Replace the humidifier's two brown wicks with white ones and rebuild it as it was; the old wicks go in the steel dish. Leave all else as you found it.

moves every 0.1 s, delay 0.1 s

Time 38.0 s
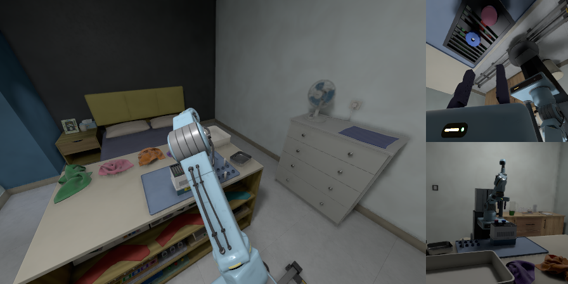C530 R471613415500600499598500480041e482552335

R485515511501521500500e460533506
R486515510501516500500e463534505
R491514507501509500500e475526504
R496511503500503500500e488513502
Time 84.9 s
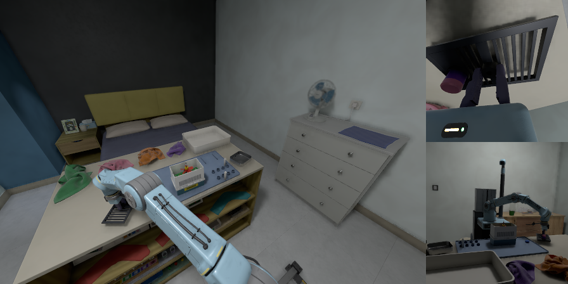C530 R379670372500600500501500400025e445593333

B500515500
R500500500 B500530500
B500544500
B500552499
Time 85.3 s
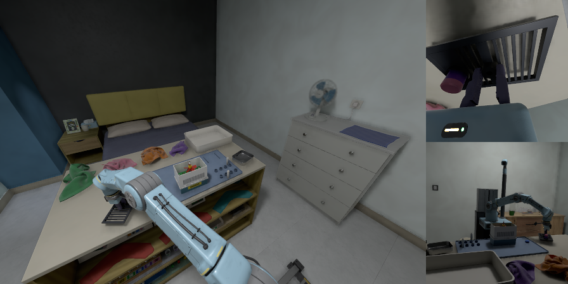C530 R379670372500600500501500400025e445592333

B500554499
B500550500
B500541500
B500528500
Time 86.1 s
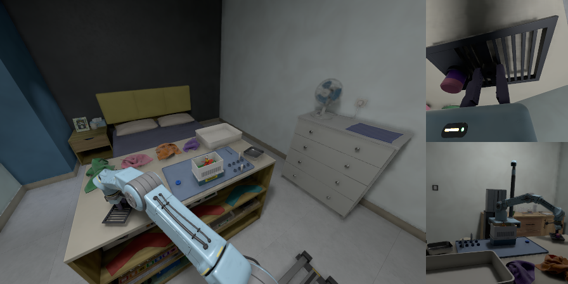C530 R379670372500600500501500400025e445592333

hold
hold
R500503500
R500507500
R500512500
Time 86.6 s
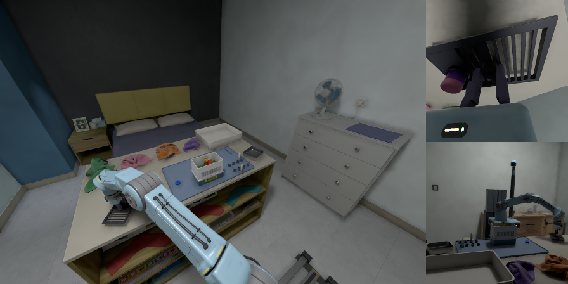C530 R379672372500600500501500400025e445593333

R500514500
R500513500
R500509500
R500504500
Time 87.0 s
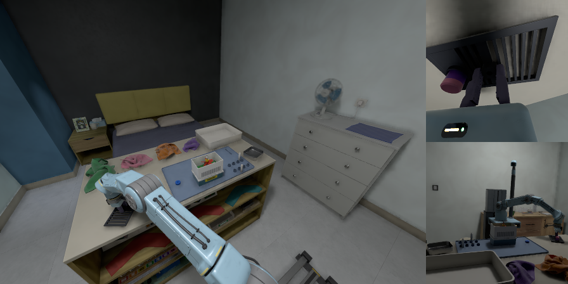C530 R379676372500600500501500400025e444596333

hold
hold
R500504500500500500510
hold
hold
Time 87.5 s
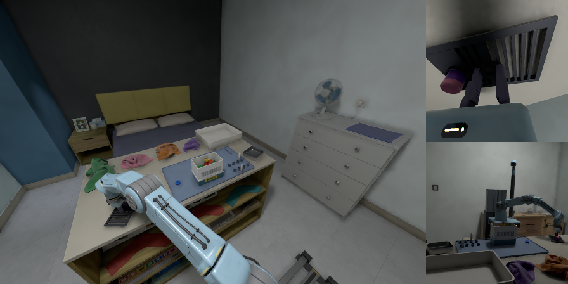C530 R379677372500600500501500400034e444596333

hold
hold
hold
R500497498
R500492496
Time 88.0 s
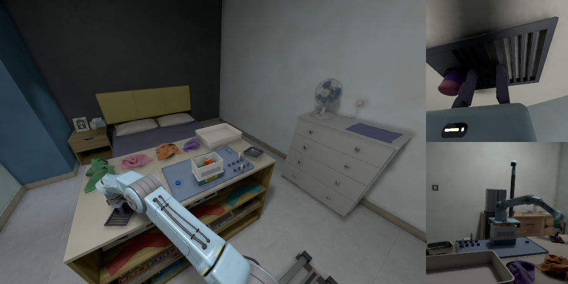C530 R379677372500600500501500400035e444596333

R500484497
R502478500500500500481
R510473506500501500500
R520472513500503500500
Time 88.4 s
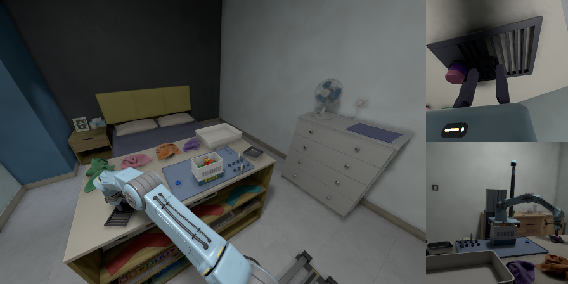C530 R381668372500600500500500400025e446589333

R530473519500506500500
R537474523500510500500
R539476524500513500500
R538479525500515500500
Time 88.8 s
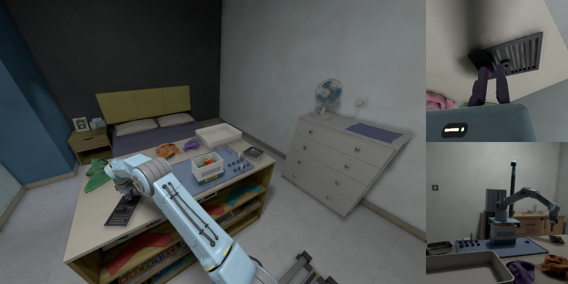C530 R395657381500600501486501401016e456576336

R537482524499515500500
R538482524499515499500
R538482524500515499500
R538483524500516500500
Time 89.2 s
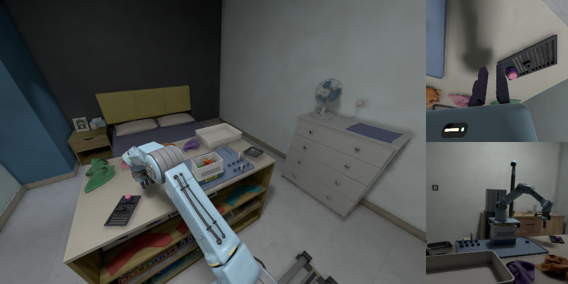C530 R412649392500600500464500407016e466568339

R539483524500516500500
R538484524500516500500
R538484524500516500500
R539484525500516500500
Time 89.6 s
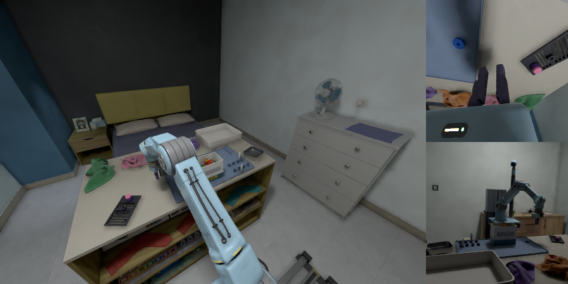C530 R429642402500600500442500418016e475562342

R539485525500515500500
R539486525500515500500
R539487525500516499500
R540487525500516499500
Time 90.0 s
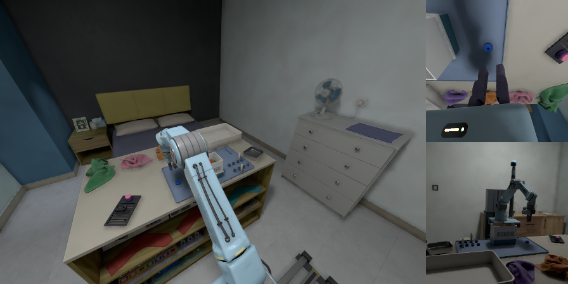C530 R446635413500600500425500434016e483560345

R541488526500514500500
R542491527500512500500
R539496525500509500500
R534502521500506500500
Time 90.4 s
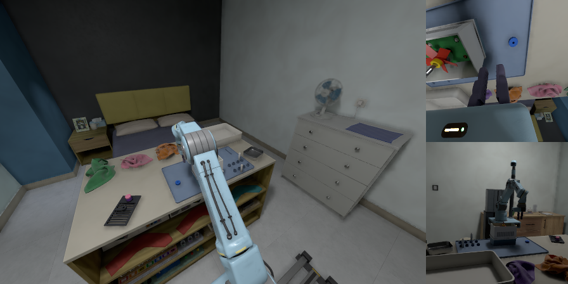C530 R463632424500600500414500449016e490561350

R522507514
R511509507500501500500
R503506502
hold
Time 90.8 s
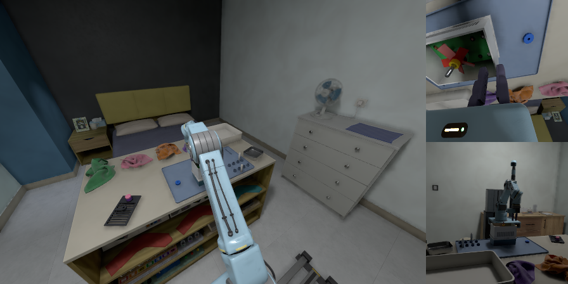C530 R470634428500600500413500451016e493563353

hold
R500504500
R500509500
R500517500
R500522500
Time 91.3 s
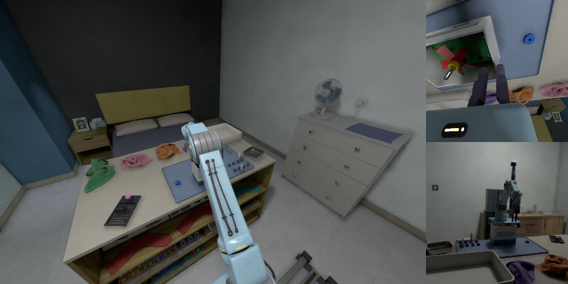C530 R470637428500600500413500451016e493564354

R501522500
R501519500
R503513501
R504508502
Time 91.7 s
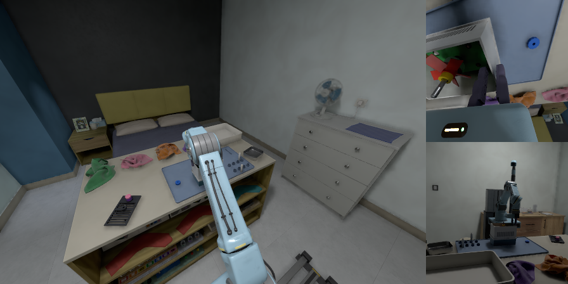C530 R470646428500600500413500451016e493567356

R503503502
hold
hold
R501500500500500499484
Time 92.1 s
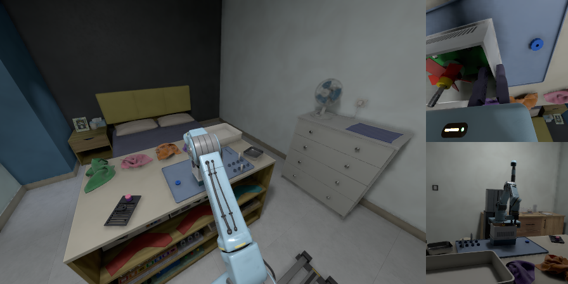C530 R471647429500600500413500451016e493567356

hold
R500500500
hold
hold
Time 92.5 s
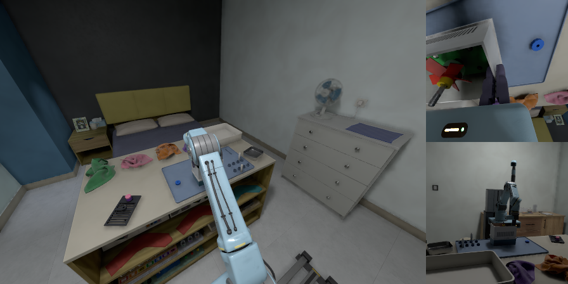C530 R471647429501600500413500451003e493568356

hold
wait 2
R500497500
R500492500
R500483500501500500500
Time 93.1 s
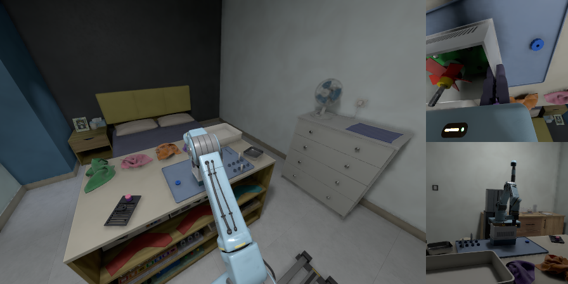C530 R471647429500600500413500451003e493567356

R500476500
R500469500
R500466500
R500465500
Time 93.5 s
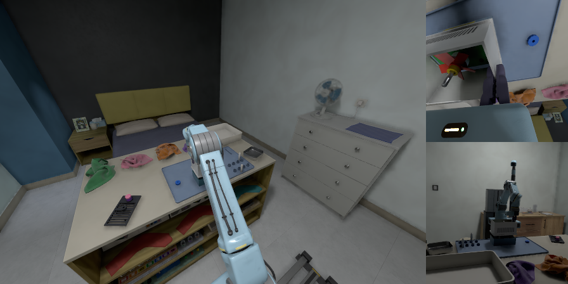C530 R471636429500600500413500452003e494563353

R499464500500499500500
R497459500500496500500
R494454497500492499500
R486459493500487499500
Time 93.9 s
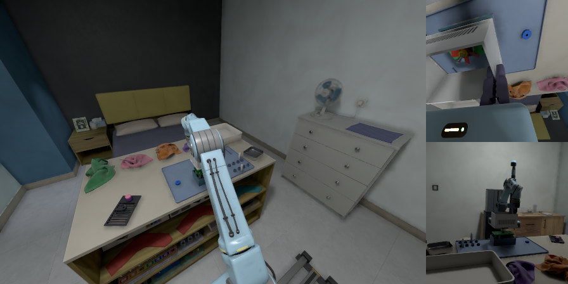C530 R470619428500600500415500448003e494560351

R478469490500482500500
R472485488500479500500
R469497486500478500500
R469508486500479499500
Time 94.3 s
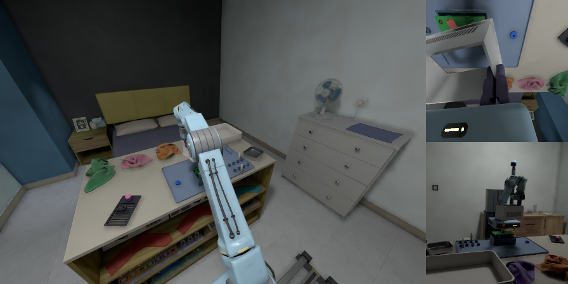C530 R460608424500600500432500427003e491559348

R470514486500479499500
R472517486501479500500
R473519487501479500500
R474520488500479500500
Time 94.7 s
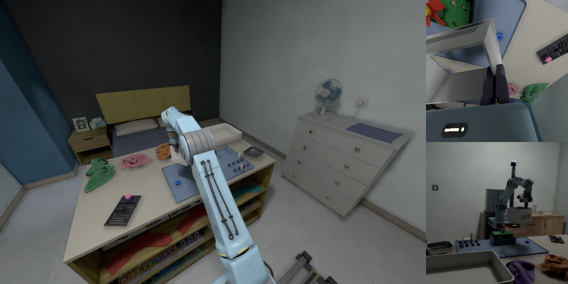C530 R448614418500600500459500409003e486560346

R473523488500478500500
R474523488501478500500
R475522488501479500500
R475523488500479500500
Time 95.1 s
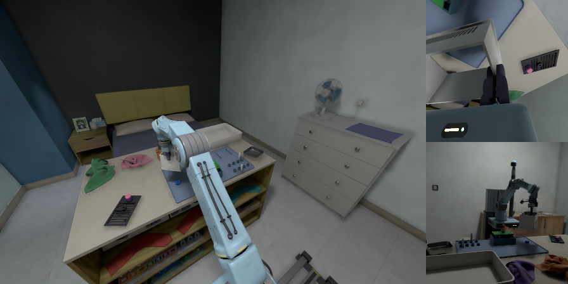C530 R436624413500600500491500400003e481563346

R476524489500479500500
R477524489501479500500
R477525489501479500500
R477528489500479500500
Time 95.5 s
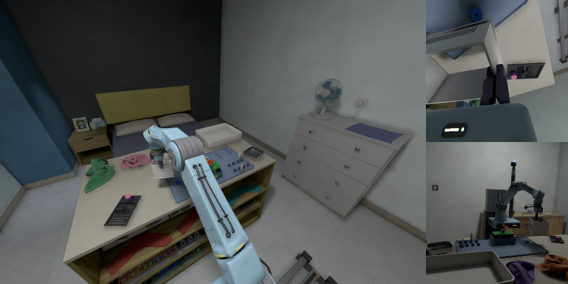C530 R426635408501600501524500403003e476567347

R478531490500480500500
R481533491501485500500
R484532492501490500500
R491525496
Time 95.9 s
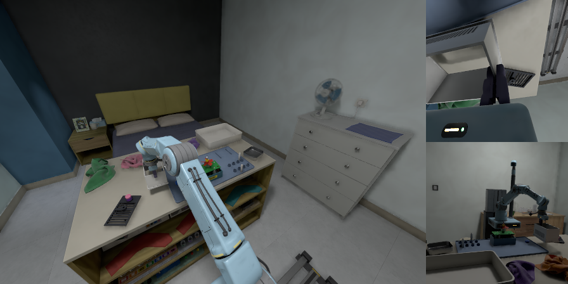C530 R417649403501600501548500412003e471575349

R496516499500498501500
R499507500
R500502500501500500500
hold
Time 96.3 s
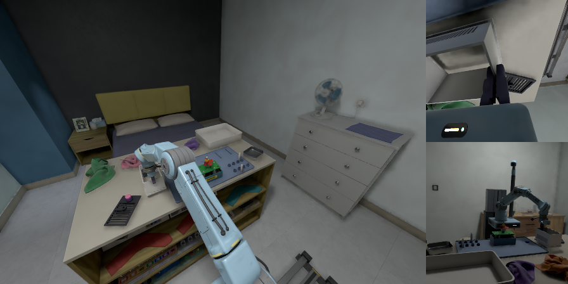C530 R415655403501600500551500414003e470577349

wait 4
R500499501
hold
hold
hold
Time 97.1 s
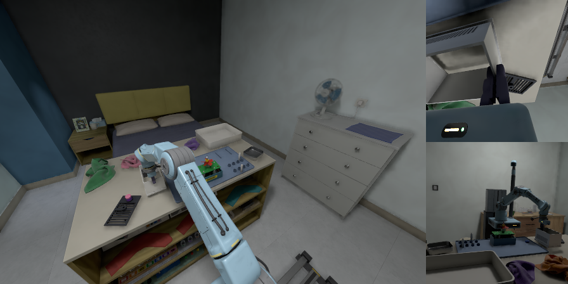C530 R415655403501600501551500414003e470577349

R500502500
R500506500
R500509500
R500511500
R500509500
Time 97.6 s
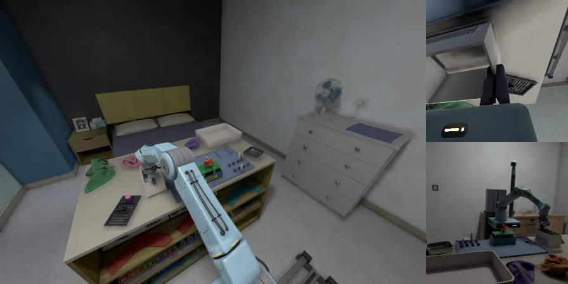C530 R415658403501600501551500414003e469578350

R500507500
R500505500
R500504500
R500503500
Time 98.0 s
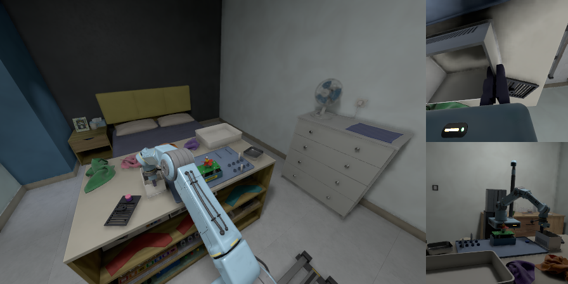C530 R415661403501600501551501414003e469579351

hold
hold
R500503500500500500510
hold
hold
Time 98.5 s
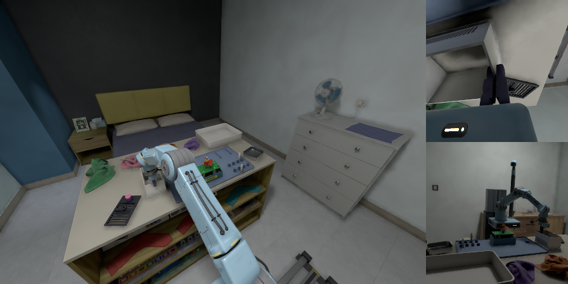C530 R415661403500600501551500414012e469580351

hold
hold
hold
R502497498
R503494496
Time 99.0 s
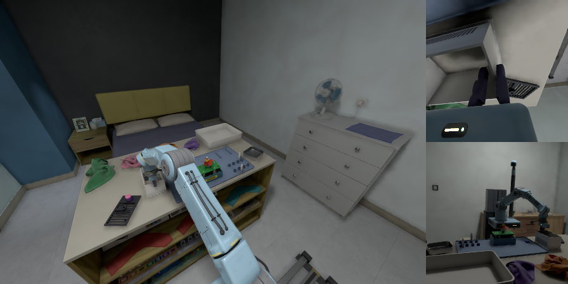C530 R415662403500600501551500414016e470579351

R502489497
R500486498
R499481500
R501477500500500500540
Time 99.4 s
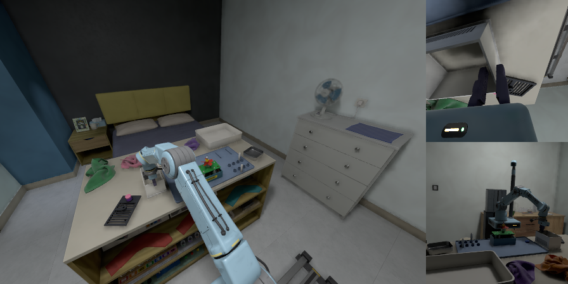C530 R416656402500600501551501414016e471575349

R508472504500502500540
R516470508500505500540
R526473514500511500534
R533477517499517500500
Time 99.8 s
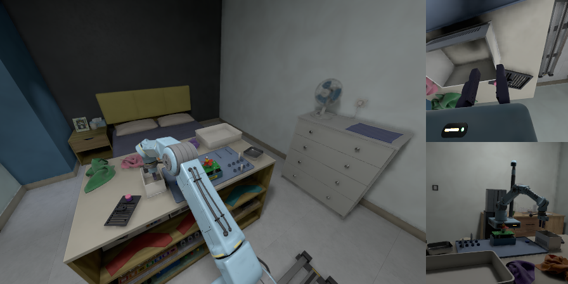C530 R420644404500600501546501411045e476569348

R538481519499521500500
R538485519500523500500
R538487519500523500500
R538488520500523500500
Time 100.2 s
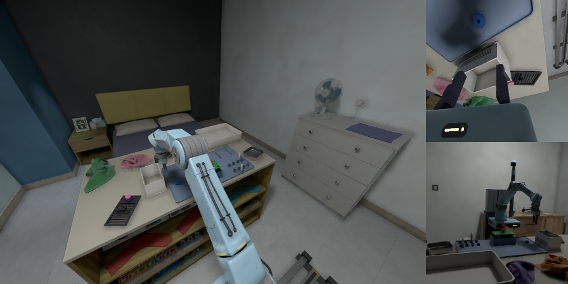C530 R436637412500600501516501401059e484564349

R539488521500524500500
R539489520499524500500
R539491520499523500500
R539492520500524500500
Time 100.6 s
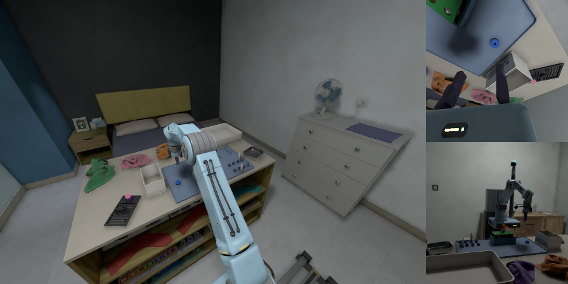C530 R453632421500600500480500402059e491562351

R539494520500524500500
R540495520500523500500
R540499520500522500500
R539503520500520500500
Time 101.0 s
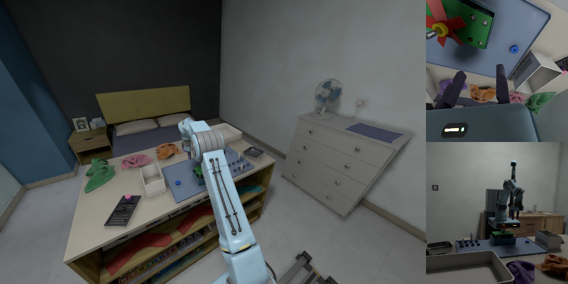C530 R471629429499600500447499415059e498563354

R533510517500514500500
R525516513500508500500
R514516507
R505512503500501500500
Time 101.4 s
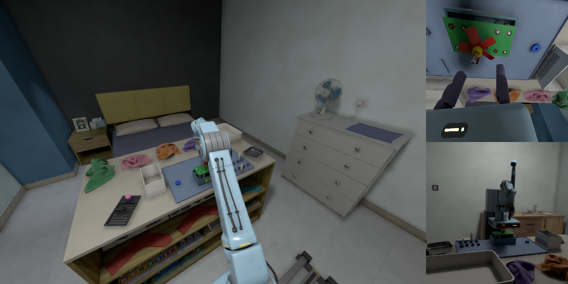C530 R484634436499600500432499427059e502567359

R501506500
hold
hold
hold
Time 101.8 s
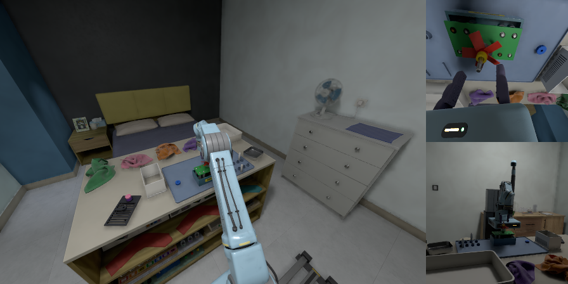C530 R484636436499600500432499427059e502567359

R499503500
R499508500500500499500
R499515499
R500521499501500499500
R500521500
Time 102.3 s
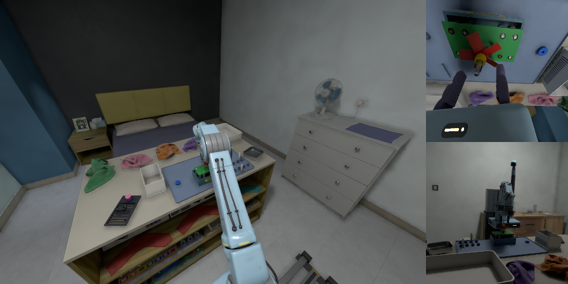C530 R484641436500600500432500427059e502569360

R500518500
R502512502
R504507504
R503504503
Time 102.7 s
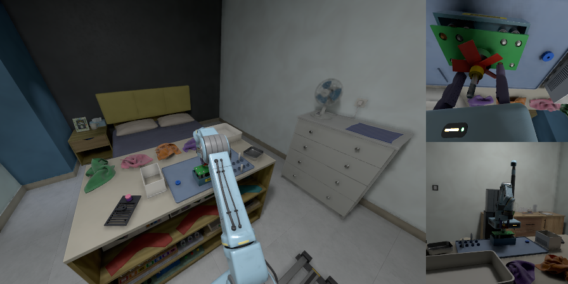C530 R485648437501600501432501427059e502571361

hold
hold
R500499500500500500484
hold
